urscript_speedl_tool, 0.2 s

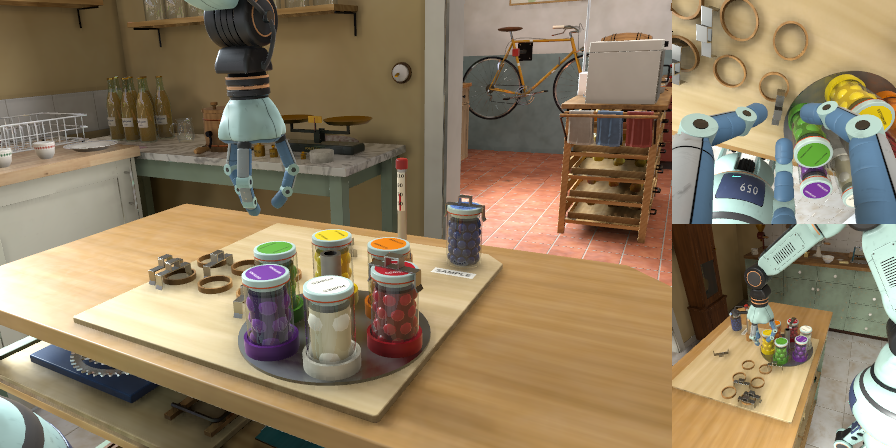R -121 208 797, 1 100 1, 76 0 -65, 35, tips 0 -26 146, 22 13 147, -22 13 147. Base. Camera 366, -1 30 95, 100 4 0

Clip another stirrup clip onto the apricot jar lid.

speedl(in_tool([0.020, -0.259, 0.050, 0.01, -0.01, -0.44]), a=5)
rq_move(192)
set_thumb([0.000, 0.000, 0.000])
set_index([0.000, 0.000, 0.000])
set_middle([0.000, 0.000, 0.000])
set_base([0.000, 0.000, 0.00])
